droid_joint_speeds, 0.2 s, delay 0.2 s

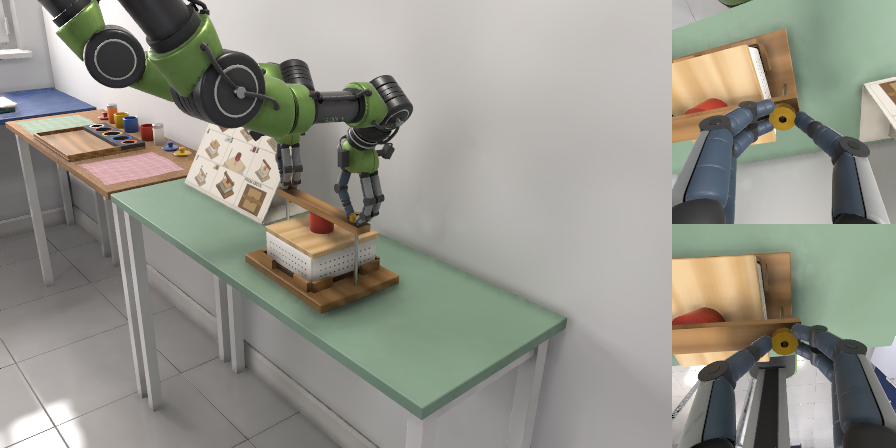R joints -4 29 56 38 -86 88, 632 -122 182, -1 -4 -100, 4 -100 4, 21, tips 0 -20 145, 12 16 146, -12 18 146. L joints -17 29 56 -38 -86 -88, 631 123 182, -2 -3 -100, 30 95 -3, 20, tips 0 19 145, 12 -18 146, -12 -17 146. Torso joints 824. Base. Camera -99 -971 631, 57 72 -39, 79 -62 1

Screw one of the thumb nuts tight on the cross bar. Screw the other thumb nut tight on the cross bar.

[-0.12, -0.34, 0.54, -0.61, 1.01, 1.96, 0.95, 0.000, 0.000, 0.000, 0.000, 0.000, 0.000, 0.000, 0.000, 0.000, 0.11, -0.34, 0.51, 0.57, 1.02, -1.90, 0.96, 0.000, 0.000, 0.000, 0.000, 0.000, 0.000, 0.000, 0.000, 0.000, 0.000, 0.000, 0.000, 0.00]
